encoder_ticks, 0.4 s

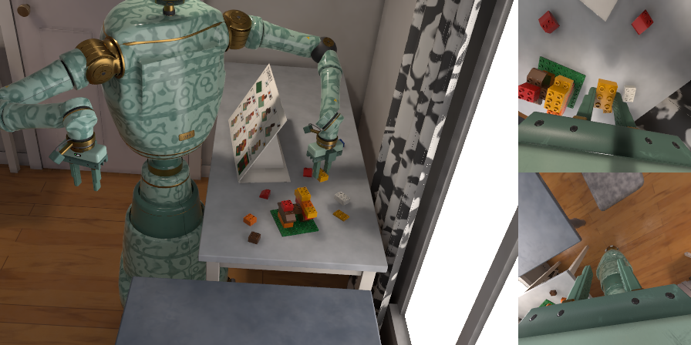R joints -10 77 23 133 133 -131 -41, 303 -399 310, 0 0 -100, -81 -59 0, 45. L joints 74 62 -96 99 98 -81 55, 430 355 124, -1 1 -100, 15 99 1, 30. Torso joints 375. Base. Camera 1481 -813 1265, -61 52 -60, 60 79 7
1939,2925,2306,3557,3566,558,1586,45,2887,2751,960,3173,3166,1130,2671,30,375,0,0,2048

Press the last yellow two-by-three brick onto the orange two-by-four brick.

1940,2925,2306,3556,3565,558,1585,45,2930,2580,976,3076,3220,1051,2682,21,375,0,0,2048
